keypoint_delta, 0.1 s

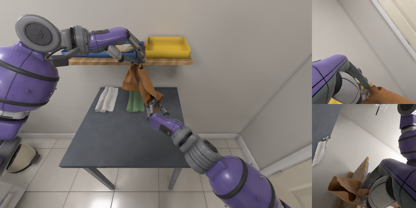R 9 324 322, -4 -1 100, -99 -12 -5, 0, tips 15 45 122, 22 57 125, 4 54 124, -13 51 122. L -57 171 362, 55 80 25, -72 61 -34, 0, tips 17 -48 121, 23 -60 126, 4 -53 124, -13 -51 122. Base. Head 0 45. Camera 561, 0 70 71, 100 0 0

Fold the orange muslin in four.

R509473496500533498491529498t502514493i498487495m500497499r500500500 L489514506498501500498501500t501483491i497518493m500504498r500500500 B500500500
